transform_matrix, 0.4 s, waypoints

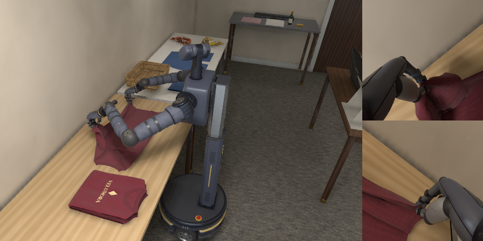R 617 -263 74, 15 0 -99, 99 -3 15, 0, tips 15 34 124, 21 49 125, 7 49 126, -12 47 121, -28 49 109. L 656 191 144, 16 -2 -99, -98 12 -16, 0, tips 16 -37 124, 21 -50 126, 8 -49 126, -13 -47 121, -28 -48 109. Base. Camera -228 1577 1254, 18 -81 -56, -97 -25 4
right matrix: 0.027 0.988 0.152 0.617 1.000 -0.028 -0.002 -0.263 0.003 0.152 -0.988 0.074; gripper: 0.000; thumb: 0.015 0.034 0.124; index: 0.021 0.049 0.125; middle: 0.007 0.049 0.126; ring: -0.012 0.047 0.121; little: -0.028 0.049 0.109
left matrix: -0.119 -0.980 0.160 0.656 -0.993 0.117 -0.020 0.191 0.000 -0.162 -0.987 0.144; gripper: 0.000; thumb: 0.016 -0.037 0.124; index: 0.021 -0.050 0.126; middle: 0.008 -0.049 0.126; ring: -0.013 -0.047 0.121; little: -0.028 -0.048 0.109
base: 0.000 0.000 0.000

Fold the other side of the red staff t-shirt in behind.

right matrix: 0.034 0.996 0.086 0.645 0.999 -0.034 0.000 -0.264 0.003 0.085 -0.996 0.058; thumb: 0.019 0.068 0.108; index: 0.019 0.029 0.115; middle: 0.005 0.038 0.120; ring: -0.012 0.046 0.121
left matrix: -0.178 -0.977 0.115 0.703 -0.984 0.177 -0.019 0.189 -0.002 -0.117 -0.993 0.125; thumb: 0.020 -0.071 0.106; index: 0.019 -0.031 0.116; middle: 0.005 -0.039 0.120
